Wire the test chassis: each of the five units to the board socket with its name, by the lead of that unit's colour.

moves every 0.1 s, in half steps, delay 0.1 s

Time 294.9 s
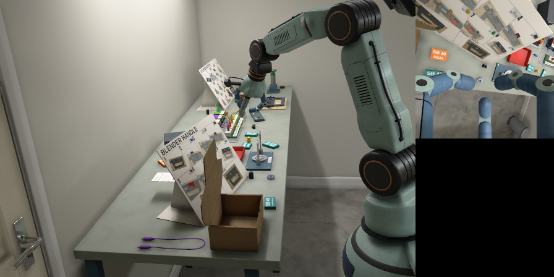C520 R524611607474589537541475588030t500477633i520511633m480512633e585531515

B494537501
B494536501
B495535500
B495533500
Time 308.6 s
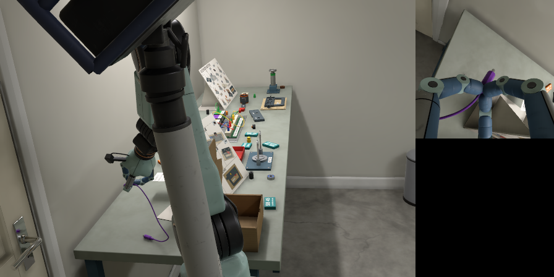C520 R429638540456582538528473592002t500489632i505503630m491506632e474529453

R495474502498502501500m506496495
R496488502
R499496503500500500500
hold
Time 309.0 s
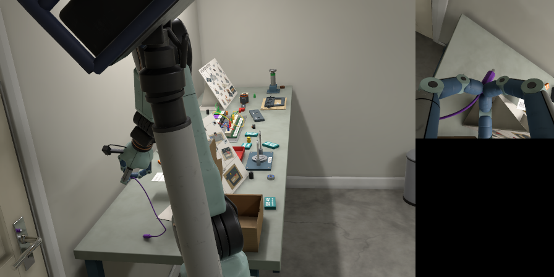C520 R429634540456582537529473592002t500489632i505503630m492506632e475528451

hold
hold
R496494502
R493484503
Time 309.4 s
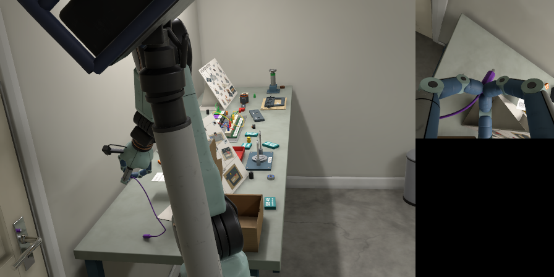C520 R429634541456582537529473592002t500489632i505503630m492506632e475528451

R492468502500502500500
R491452500
R490434492t500503498i499499500
R487420486497502499500
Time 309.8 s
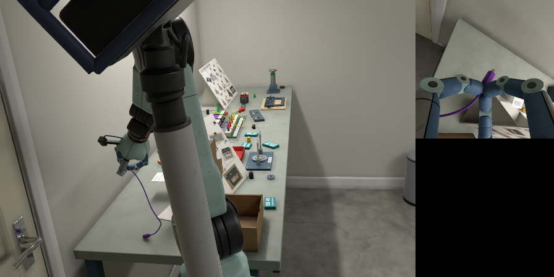C520 R427624540457582538530473592002t500489632i505503630m492506632e477527445

R487410475493502499500
R485404467490502498500
R485406458488500497500m507495494
R485418452486500498500t500504498i497498499
